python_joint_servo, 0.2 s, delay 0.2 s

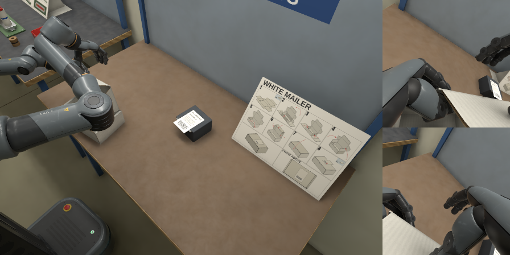R joints 73 45 -61 115 56 -91 76, 557 0 1130, -10 -1 -99, 99 8 -11, 84, tips 16 -4 123, 28 96 125, 6 97 124, -17 97 121. L joints 17 57 -35 126 55 -36 95, 536 52 1048, -4 -93 -35, -93 -9 35, 6, tips 12 -33 124, 24 -52 122, 6 -59 123, -14 -65 121. Torso joints 727. Base. Camera 118 -870 1811, 49 39 -78, 61 -79 0
right.servo_j([1.274, 0.778, -1.057, 2.002, 0.985, -1.592, 1.321])
right.gripper.move(0.084)
right.move_thumb(0.016, -0.004, 0.123)
right.move_index(0.028, 0.096, 0.125)
right.move_middle(0.006, 0.097, 0.124)
right.move_ring(-0.017, 0.097, 0.121)
left.servo_j([0.299, 0.995, -0.606, 2.194, 0.966, -0.624, 1.663])
left.gripper.move(0.006)
left.move_thumb(0.012, -0.033, 0.124)
left.move_index(0.024, -0.052, 0.122)
left.move_middle(0.006, -0.059, 0.123)
left.move_ring(-0.014, -0.065, 0.121)
torso.move(0.727)
base.move(0.000, 0.000, 0.000)

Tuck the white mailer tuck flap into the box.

right.servo_j([1.261, 0.779, -1.063, 2.014, 0.986, -1.594, 1.326])
right.gripper.move(0.093)
right.move_thumb(0.016, -0.012, 0.121)
right.move_index(0.028, 0.097, 0.124)
left.servo_j([0.305, 0.997, -0.601, 2.192, 0.976, -0.634, 1.676])
left.gripper.move(0.000)
left.move_thumb(0.027, -0.065, 0.110)
left.move_index(0.025, -0.052, 0.122)
left.move_middle(0.006, -0.049, 0.118)
left.move_ring(-0.014, -0.058, 0.118)
